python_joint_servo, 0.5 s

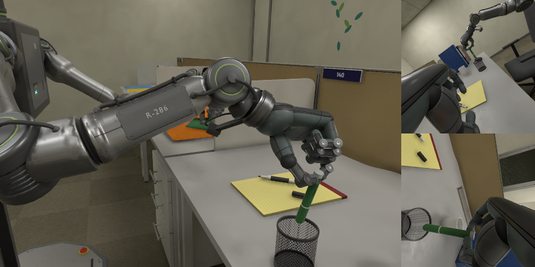R joints 22 66 85 45 -57 -24, 694 -746 216, 26 -56 -78, 95 30 10, 3, tips 21 40 127, 22 68 130, 7 54 74, -12 51 67, -26 49 61. L joints 55 -6 65 58 -84 -53, 714 -142 172, 0 -42 -91, -8 90 -42, 27, tips 19 -25 128, 20 -87 129, 8 -52 88, -12 -48 78, -25 -47 71. Torso joints 666. Camera 347 -1085 437, 32 90 -29, 94 -34 -1
right.servo_j([0.388, 1.158, 1.476, 0.791, -0.987, -0.427])
right.gripper.move(0.003)
right.move_thumb(0.021, 0.040, 0.127)
right.move_index(0.022, 0.068, 0.130)
right.move_middle(0.007, 0.054, 0.074)
right.move_ring(-0.012, 0.051, 0.067)
right.move_little(-0.026, 0.049, 0.061)
left.servo_j([0.967, -0.104, 1.130, 1.010, -1.460, -0.929])
left.gripper.move(0.027)
left.move_thumb(0.019, -0.025, 0.128)
left.move_index(0.020, -0.087, 0.129)
left.move_middle(0.008, -0.052, 0.088)
left.move_ring(-0.012, -0.048, 0.078)
left.move_little(-0.025, -0.047, 0.071)
torso.move(0.666)

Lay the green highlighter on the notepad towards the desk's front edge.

right.servo_j([0.422, 0.995, 1.568, 0.577, -1.125, 0.219])
right.gripper.move(0.000)
right.move_thumb(0.022, 0.051, 0.122)
right.move_index(0.024, 0.056, 0.124)
right.move_ring(-0.013, 0.051, 0.067)
right.move_little(-0.025, 0.049, 0.061)
left.move_index(0.019, -0.087, 0.129)
left.move_little(-0.026, -0.047, 0.070)
